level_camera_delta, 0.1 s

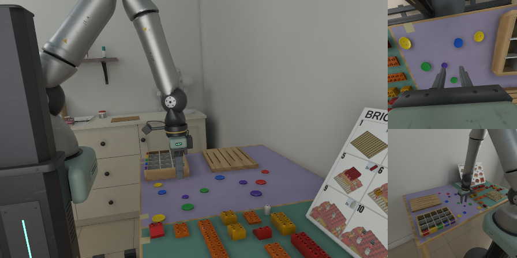R -62 297 769, 0 100 1, -14 -1 99, 32. Base. Camera 369, -1 21 98, 100 6 0

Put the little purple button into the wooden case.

R513511476500500500500 B500500500
